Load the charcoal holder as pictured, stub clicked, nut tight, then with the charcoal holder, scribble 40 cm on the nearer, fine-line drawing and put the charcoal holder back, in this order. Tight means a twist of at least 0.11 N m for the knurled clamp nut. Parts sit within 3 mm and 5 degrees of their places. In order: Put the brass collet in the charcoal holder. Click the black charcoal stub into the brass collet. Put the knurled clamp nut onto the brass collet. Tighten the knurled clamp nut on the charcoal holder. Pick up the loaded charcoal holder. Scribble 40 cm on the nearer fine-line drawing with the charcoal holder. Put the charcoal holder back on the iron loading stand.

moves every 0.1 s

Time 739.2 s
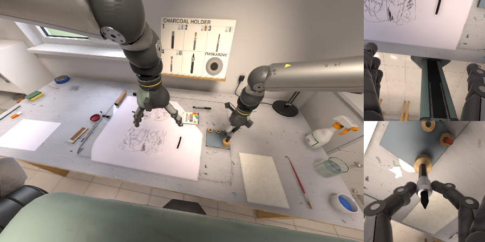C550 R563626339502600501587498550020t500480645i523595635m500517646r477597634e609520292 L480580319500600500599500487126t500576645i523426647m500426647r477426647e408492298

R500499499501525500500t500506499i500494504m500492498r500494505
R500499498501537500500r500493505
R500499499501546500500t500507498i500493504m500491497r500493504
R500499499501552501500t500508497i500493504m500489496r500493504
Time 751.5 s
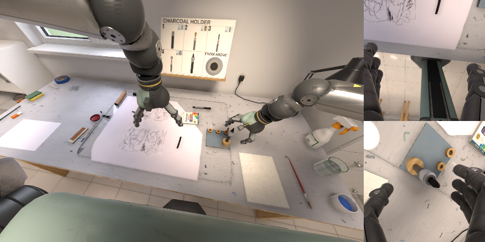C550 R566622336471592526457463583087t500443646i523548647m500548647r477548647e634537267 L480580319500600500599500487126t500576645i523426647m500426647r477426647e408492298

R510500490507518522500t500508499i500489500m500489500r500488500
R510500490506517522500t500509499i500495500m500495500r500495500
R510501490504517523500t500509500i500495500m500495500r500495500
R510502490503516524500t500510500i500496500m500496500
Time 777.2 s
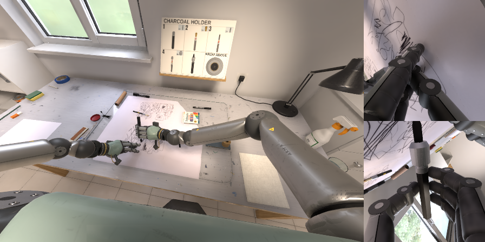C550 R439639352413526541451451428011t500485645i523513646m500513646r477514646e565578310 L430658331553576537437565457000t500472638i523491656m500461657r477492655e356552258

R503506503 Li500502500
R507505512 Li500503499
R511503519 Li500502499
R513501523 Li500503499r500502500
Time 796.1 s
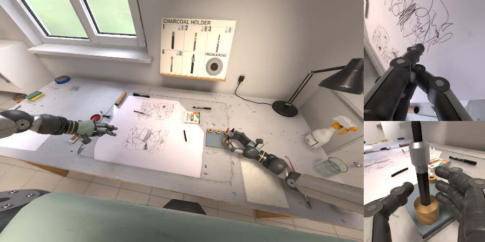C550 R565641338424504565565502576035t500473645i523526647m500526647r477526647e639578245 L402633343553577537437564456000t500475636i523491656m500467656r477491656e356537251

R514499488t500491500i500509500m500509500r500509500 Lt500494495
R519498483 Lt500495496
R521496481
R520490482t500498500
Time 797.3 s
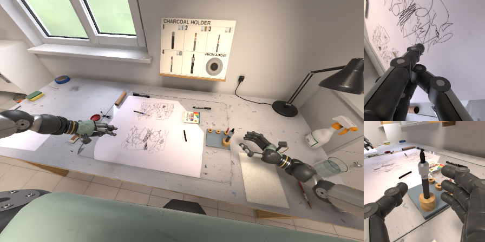C550 R577628327424504565565502576049t500466645i523533647m500533647r477533647e644565230 L402633343553577537437564456000t500475636i523491656m500468656r477491656e356537251

R500499499 Lm500510499
Lt500494494
Lt500503502i500492501m500505500r500491501
Lt500525513i500468501m500488500r500463501
Lt500557520i500437493m500467496r500438493
Lt500587511i500421478m500456491r500423478
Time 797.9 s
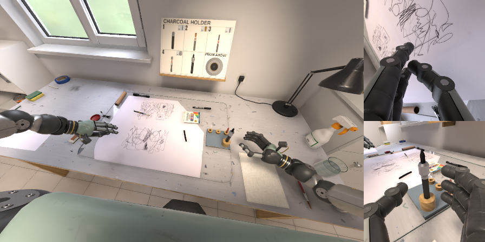C550 R577628327424504565565502576049t500466645i523533647m500533647r477533647e644565230 L402633343553577537437564456018t500493647i523464657m500457656r477461657e356537251

Lt500586497i500434472m500464490r500437472
Lt500561490i500460477m500481493
Lt500532490m500494497r500482487
Lt500514494i500493494m500499499
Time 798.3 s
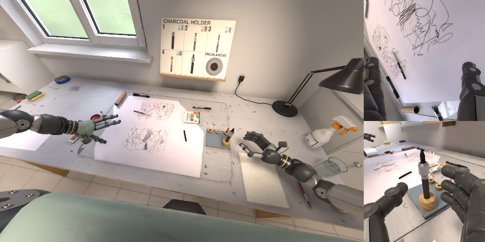C550 R577628327424504565565502576049t500466645i523533647m500533647r477533647e644565230 L402633343553577537437564456126t500573647i523400631m500423647r477400631e356537251

Lt500504498m500502499r500497498
L501499499t500498499m500505499
L503499499t500493500i500499499m500508499
L510499500500501502500t500490500m500510500
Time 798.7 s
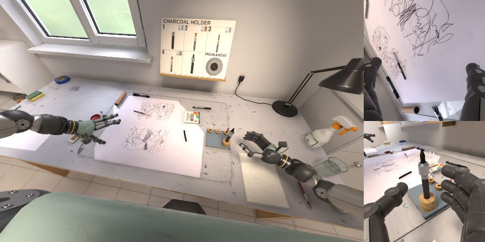C550 R577628327424504565565502576049t500466645i523533647m500533647r477533647e644565230 L403633343553577537437564456126t500573646i523398629m500429647r477397629e356537251

L519499501499502504500t500490500m500511500
L529500503499504506500t500491499m500511500
L538500504498505507500t500492500m500511500
L543499505498505508500t500493499m500511500
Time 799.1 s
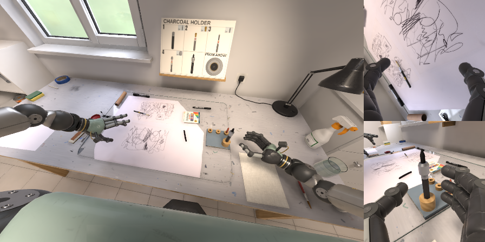C550 R577628327424504565565502576049t500466645i523533647m500533647r477533647e644565230 L414634345548581533430558459102t500562645i523398629m500442647r477397629e356543256

L545498505498505509500t500494500m500512500
L547499505498506509500t500493499m500512498
L547499505498506509500t500493500m500512494
L547499506497506509500t500492499m500511489
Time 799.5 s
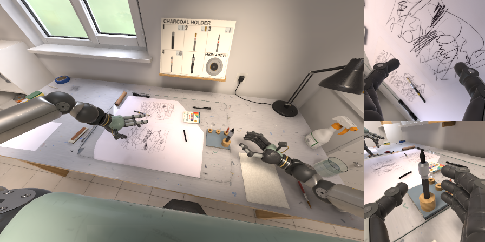C550 R577628327424504565565502576049t500466645i523533647m500533647r477533647e644565230 L435633347540588526420547463080t500555645i523397629m500457645r477397629e360563271

L546499505497505508500t500491500m500511486e531536553
L547499505497506508500t500491497m500510489e535518556
L547499505497506509500t500490494m500510494e538505557
L547499505497506508500t500490491m500510498e541496555
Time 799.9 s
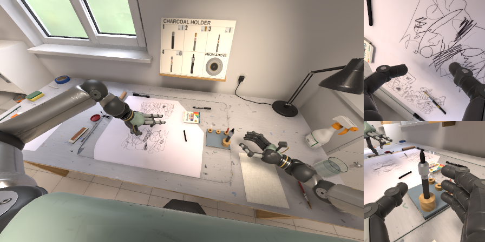C550 R577628327424504565565502576049t500466645i523533647m500533647r477533647e644565230 L455633350530593519412535469057t500545643i523397629m500471631r477397629e374572294

L547500505497506508500t500490488m500510500e544488552
L546500505496506508500t500490489m500505500e548482549
L546499504496506507500t500490492m500505500e550476544
L547500504496506507500t500492496e554471540
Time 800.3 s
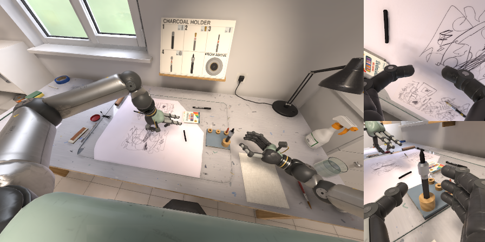C550 R577628327424504565565502576049t500466645i523533647m500533647r477533647e644565230 L475634352521597511406523476035t500532630i523397629m500479631r477397629e394565315

L546501505496506507500t500493499m500502500e557470534
L545505505496507507500t500494500e560471528
Re500501501 L543509504496506506500t500494501e561471522
Re500501502 L535514503497505505500e554477514
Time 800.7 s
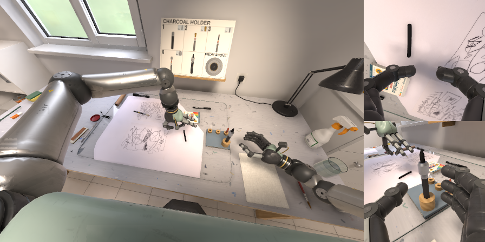C550 R577629327424504565565502576049t500466645i523533647m500533647r477533647e644565230 L495637354510599503402511484026t500525629i523397629m500481631r477397629e419552327

L527516503498504504500t500498500e544484509
L517518501499503502500t500499499i500501501m500504499r500501501e533490504
L507518500499501501500t500499500i500499500m500500499r500500499e520495502
L501517500t500499499i500500501m500502499e511501501
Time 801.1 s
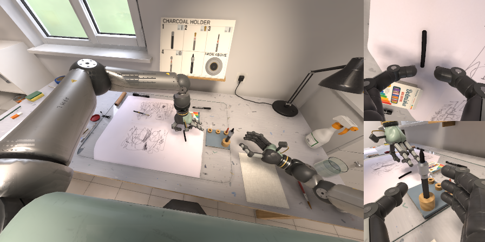C550 R577628327424504565565502576049t500466645i523533647m500533647r477533647e643564230 L503644355506600500401506488022t500522629i523397629m500483630r477398630e434547330

L500514499t500498500m500498500
L500509498i500501500r500496497
L499505499r500496496
Li500499499
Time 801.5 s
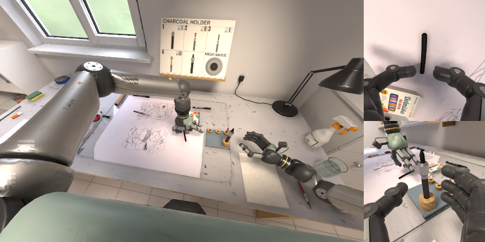C550 R577629327424504565565502576049t500466645i523533647m500533647r477533647e644565230 L503649355506600500401506488022t500521629i523399630m500481630r477398630e435549330

Lr500499499
hold
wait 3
L498500499
hold
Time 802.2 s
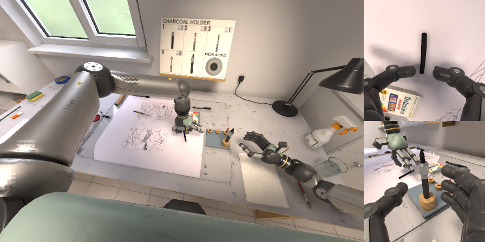C550 R577629327424504565565502576049t500466645i523533647m500533647r477533647e644565230 L503649355506600500401506488022t500521629i523397629m500481630r477397629e435549330

hold
hold
L501499499
L502500499501499499500
L502506498
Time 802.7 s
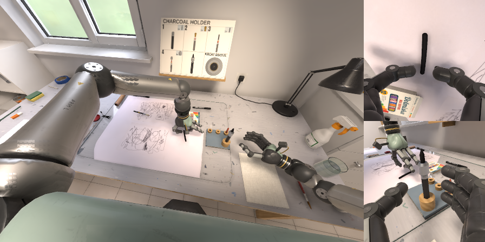C550 R577629327424504565565502576049t500466645i523533647m500533647r477533647e644565230 L504649355506600501401506487022t500521629i523397629m500481630r477397629e435549330

L501512498
L501517499500500499500
L500518499
L499514499
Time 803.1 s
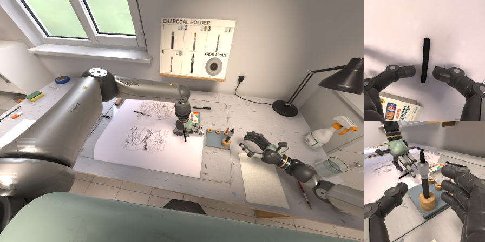C550 R577629327424504565565502576049t500466645i523533647m500533647r477533647e644565230 L504656355507600501401507487022t500521629i523397629m500481630r477397629e436553330

L499508499
hold
hold
hold
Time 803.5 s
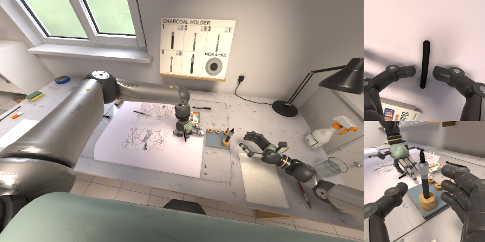C550 R577629327424504565565502576049t500466645i523533647m500533647r477533647e644565230 L505658355507600501401507487022t500521629i523397629m500481630r477397629e436555330

hold
L499500499
L499501499
L499503499
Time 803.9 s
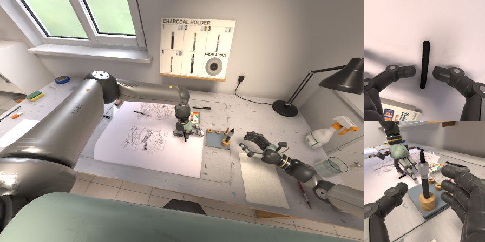C550 R577629327424504565565502576049t500466645i523533647m500533647r477533647e644565230 L505659355507600501401507487022t500521629i523397629m500481630r477397629e436555330

L499503499
L499503499
L499502500
L499503500
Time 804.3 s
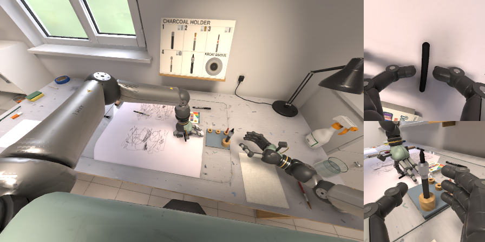C550 R577629327424504565565502576049t500466645i523533647m500533647r477533647e644565230 L504660355507600501401507487022t500521629i523397629m500481630r477397629e437556330

L499503499
L499502499
L499499499
Lt500501501
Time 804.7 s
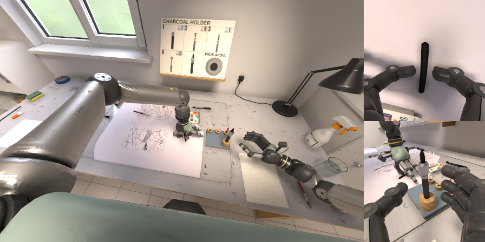C550 R577629327424504565565502576049t500466645i523533647m500533647r477533647e644565230 L504661355507600501401507487021t500520628i523397629m500481630r477397629e437556330

hold
hold
hold
Lt500501501
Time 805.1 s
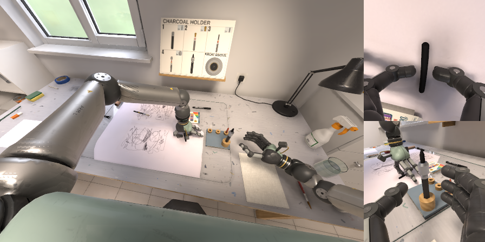C550 R577629327424504565565502576049t500466645i523533647m500533647r477533647e644565230 L504661355507600501401507487022t500520629i523397629m500481630r477397629e437556330

Lt500500501m500500501
Lt500496501m500504501
Lt500495500
Lm500505500
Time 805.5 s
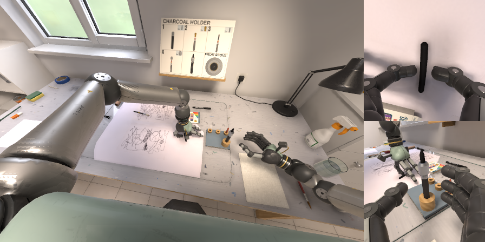C550 R577629327424504565565502576049t500466645i523533647m500533647r477533647e644565230 L504661355507600501401507487017t500518629i523397629m500483631r477397629e437556330

Lt500496500m500506500
Lm500505500
Lt500497500m500505500
Lt500497500m500506500
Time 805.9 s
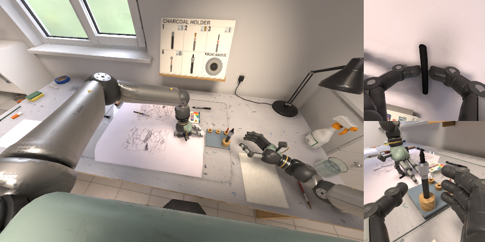C550 R577629327424504565565502576049t500466645i523533647m500533647r477533647e644565230 L504661355507600501401507487008t500515629i523397629m500489631r477397629e437556330

Lt500496500m500506500
Lt500499500m500503500
Lt500498499i500501502m500504498r500501501
Lt500496498i500505504m500507496r500506505
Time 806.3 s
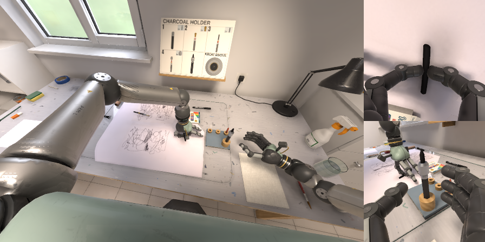C550 R577629327424504565565502576049t500466645i523533647m500533647r477533647e644565230 L504661355507600501401507487004t500513629i523397629m500492632r477397629e437556330

Li500506505
Li500508507r500506505
Li500505504r500506505
Lr500506505
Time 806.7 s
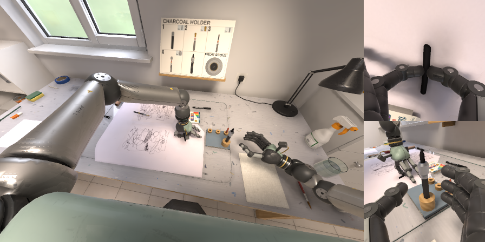C550 R577629327424504565565502576049t500466645i523533647m500533647r477533647e644565230 L504661355507600501401507487003t500513629i523407637m500492631r477404635e437556330

Li500502501r500507505
Lr500503502
hold
Li500503502r500503502
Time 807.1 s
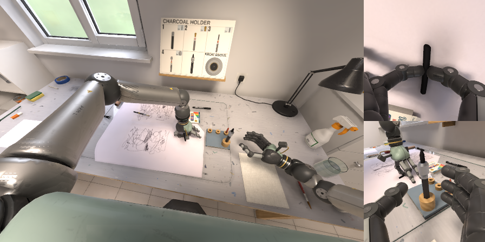C550 R577629327424504565565502576049t500466645i523533647m500533647r477533647e644565230 L504661355507600501401508487003t500513629i523409638m500492631r477408638e437556330

Li500505503
hold
L499499499
L499499499
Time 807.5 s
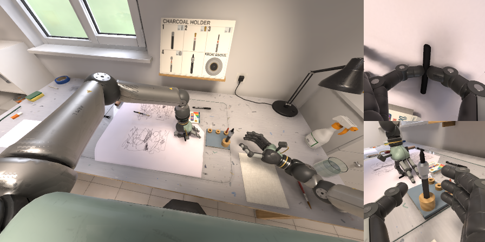C550 R577629327424504565565502576049t500466645i523533647m500533647r477533647e644565230 L505661355508600501401508487003t500513629i523411640m500492631r477410639e436556330

L499497499i500504502
L499494499
L498492499i500504502
L497493497500502500500i500504502
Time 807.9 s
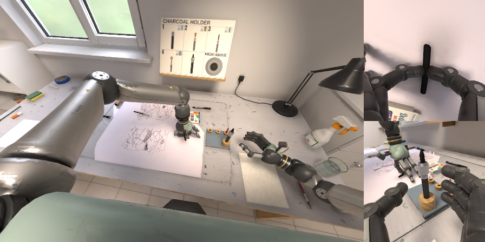C550 R577629327424504565565502576049t500466645i523533647m500533647r477533647e644565230 L504659355508600501401508487003t500513629i523415641m500492631r477411640e436555330

L495495494500505500500
L493497491500509500500
L491499488500511500500
L490499487500512500500
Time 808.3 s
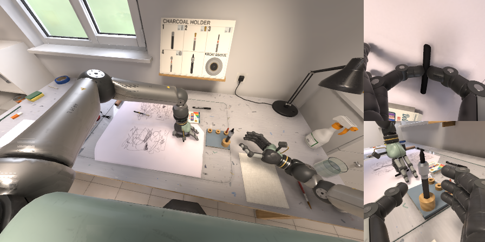C550 R577629327424504565565502576049t500466645i523533647m500533647r477533647e644565230 L502658351507600500400507498003t500513629i523418643m500492631r477411640e433554330

L491499488500511500500
L493500490500509500500
L495501493499506500500
L497503497
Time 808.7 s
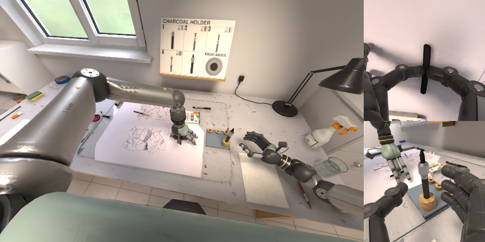C550 R577629327424504565565502576049t500466645i523533647m500533647r477533647e644565230 L499658347507600499401507512003t500513629i523418643m500492631r477411640e430553330

L499505499
L499506499
L499504499
L499502499501500500500
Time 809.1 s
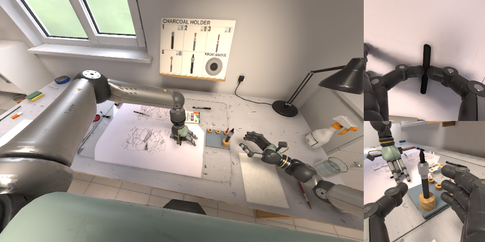C550 R577629327424504565565502576049t500466645i523533647m500533647r477533647e644565230 L499660347507600499401508512003t500513629i523417643m500492631r477411640e430554329

L499502499
hold
hold
hold
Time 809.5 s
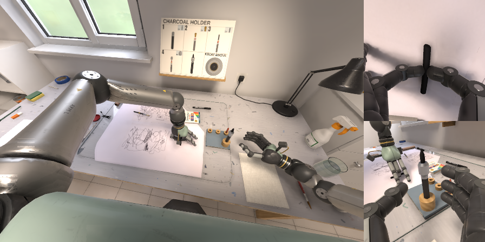C550 R577629327424504565565502576049t500466645i523533647m500533647r477533647e644565230 L499660348508600499401508513003t500513629i523416642m500492631r477411640e430555329

hold
L499501499500500501500
hold
L499499499500500500500
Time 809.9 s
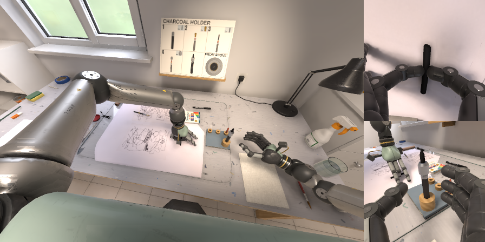C550 R577629327424504565565502576049t500466645i523533647m500533647r477533647e644565230 L499660348508600499401508513003t500513629i523416642m500492631r477411640e430555329

hold
hold
hold
hold
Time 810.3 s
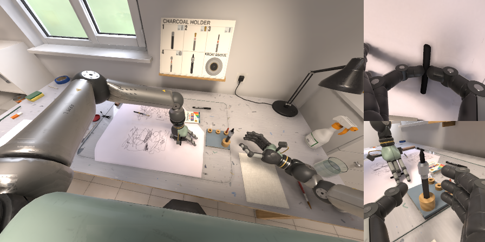C550 R577629327424504565565502576049t500466645i523533647m500533647r477533647e644565230 L499660347509600499401509513003t500513629i523417642m500492631r477411640e429555329

Lt500497498i500499500m500505496r500499499
Lt500501499i500491495m500499498r500494496
Lt500505500i500485490m500493499r500491493
Lt500506500m500491500r500490493
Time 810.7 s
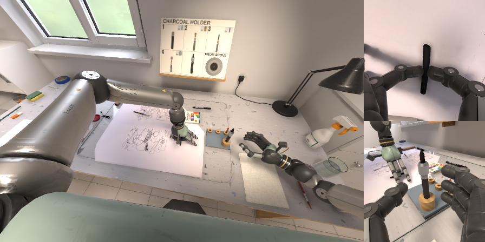C550 R577629327424504565565502576049t500466645i523533647m500533647r477533647e644565230 L499660347508600499401508513006t500514629i523410639m500490630r477406636e429555329

Li500488491m500492500r500495496
Lr500495495
Lm500498500
Lr500496496
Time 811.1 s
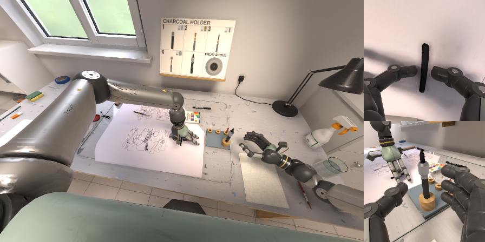C550 R577629327424504565565502576049t500466645i523533647m500533647r477533647e644565230 L499660347508600499401508513018t500518629i523398630m500483630r477403634e430555329

Lt500503500m500498500r500493494
L499498499t500506500m500495500
L499493499501500501500t500508501m500492500
L499485499r500498498
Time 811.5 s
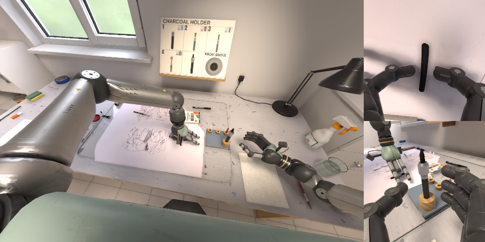C550 R577629327424504565565502576049t500466645i523533647m500533647r477533647e644565230 L499659347507600499401507513026t500523629i523398629m500479631r477397629e430554329

L499477499500500500500t500505500
L497471499
L491468500
L482468500
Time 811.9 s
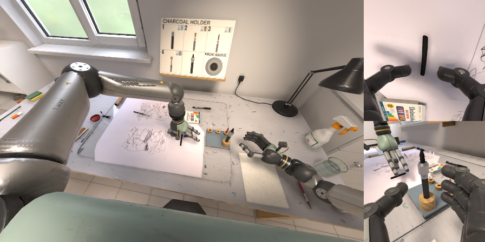C550 R577629327424504565565502576049t500466645i523533647m500533647r477533647e644565230 L497648347507600499401507513034t500527629i523398629m500475631r477397629e426547329

L473469501
L466471501e471481491
L463475500e470483489
L463483500e470489488
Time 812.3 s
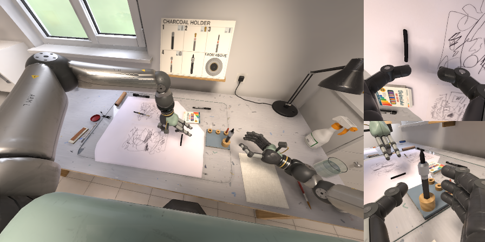C550 R577629327424504565565502576049t500466645i523533647m500533647r477533647e644565230 L484636348507600500401507513035t500527629i523398629m500475631r477397629e413540325

L464491500e472496488
L466496500e474497488
L474499499
L484500500
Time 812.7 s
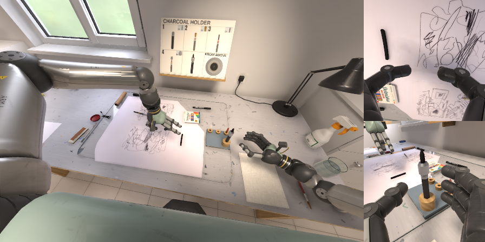C550 R577629327424504565565502576049t500466645i523533647m500533647r477533647e644565230 L471633348508600499401508513035t500527629i523398629m500475631r477397629e402538320

L492500500
hold
L499499499
hold
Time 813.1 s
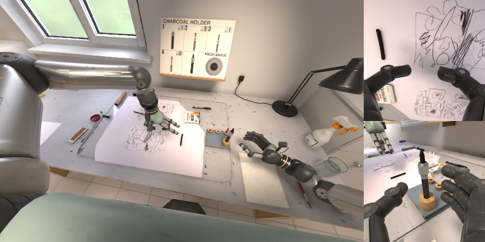C550 R577629327424504565565502576049t500466645i523533647m500533647r477533647e644565230 L469633348507600499401507513035t500527629i523398629m500475631r477397629e400538319

hold
hold
hold
hold
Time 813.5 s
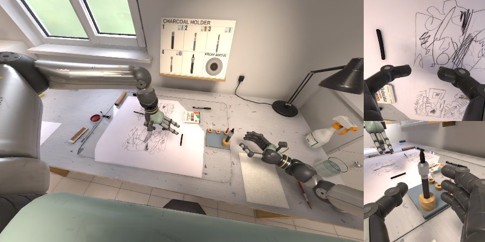C550 R577629327424504565565502576049t500466645i523533647m500533647r477533647e644565230 L469633348507600499401507513035t500527629i523398629m500475631r477397629e400538319

hold
hold
hold
hold
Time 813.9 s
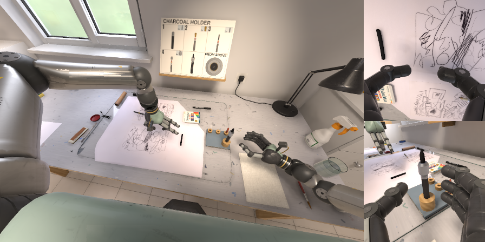C550 R577629327424504565565502576049t500466645i523533647m500533647r477533647e644565230 L469633348507600499401507513035t500527629i523398629m500475631r477397629e400538319

hold
hold
hold
hold
